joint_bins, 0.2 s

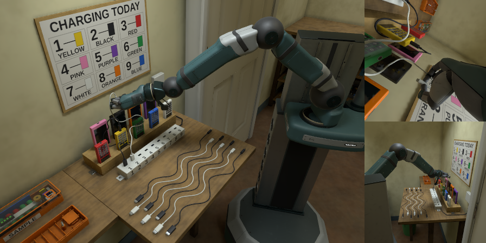R joints 76 43 85 -26 -81, 214 -769 215, -40 -88 -27, 91 -41 -1, 1, tips 17 35 107, 19 56 108, 7 45 64. Torso joints 594. Base. Camera 1011 -327 749, -79 -18 -59, -22 98 0

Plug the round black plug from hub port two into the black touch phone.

129 134 123 126 129 0 128 128 128 128 128 128 128 128 128 128 128 128 128
